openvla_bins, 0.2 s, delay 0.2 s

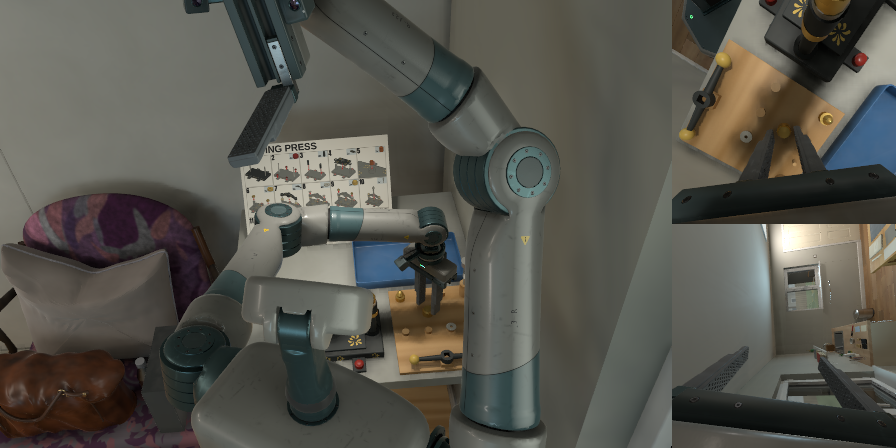R -90 -111 464, -16 60 -79, 29 79 54, 128. L 230 199 1588, 7 75 66, -68 -45 58, 36. Base. Camera 2119, -7 -75 -66

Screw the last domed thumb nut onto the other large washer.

128 128 128 128 128 128 255 129 130 130 128 128 128 72 128 128 128
